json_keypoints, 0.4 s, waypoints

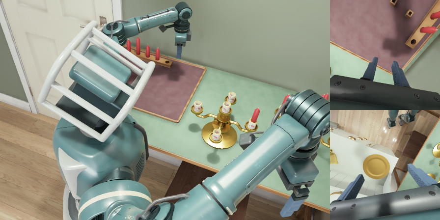R 372 -305 473, 0 0 -100, 0 100 0, 110. L 408 583 165, -1 0 -100, 27 96 0, 36. Base. Camera 58 -603 1040, 17 68 -71, 98 -20 4
{"right": {"points": [371.8, -304.8, 592.7, 371.8, -369.6, 472.6, 371.7, -239.6, 472.7]}, "left": {"points": [409.3, 583.3, 285.3, 416.0, 610.3, 165.2, 400.7, 556.4, 165.3]}, "base": [0.0, 0.0, 0.000]}

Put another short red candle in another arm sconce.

{"right": {"points": [371.7, -304.7, 592.7, 371.6, -369.7, 472.7, 371.6, -239.7, 472.7]}, "left": {"points": [343.1, 732.6, 242.7, 350.7, 760.1, 122.8, 335.4, 706.2, 122.6]}}
